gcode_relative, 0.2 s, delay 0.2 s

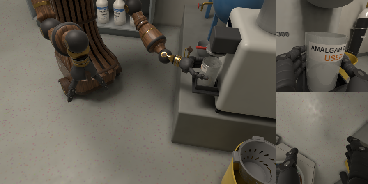R 579 -237 538, 0 0 -100, 0 100 0, 126, tips 0 -75 145, 23 74 147, 0 74 147, -23 74 147. L 735 330 490, 91 42 0, 42 -91 0, 80, tips 0 53 145, 23 -45 147, 0 -44 147, -23 -44 147. Camera 1199 -434 1166, -57 42 -71, 57 82 2

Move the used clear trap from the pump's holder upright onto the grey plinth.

T2 G91 G1 X0.1 Y0.1 Z11.1 A0.0 B0.0 C0.0 S62.6
T2 M100 (thumb) 0.0 -4.1 -1.6
T2 M100 (index) 0.0 4.5 -1.2
T2 M100 (middle) 0.0 5.0 -0.1
T2 M100 (ring) 0.0 5.0 -0.1
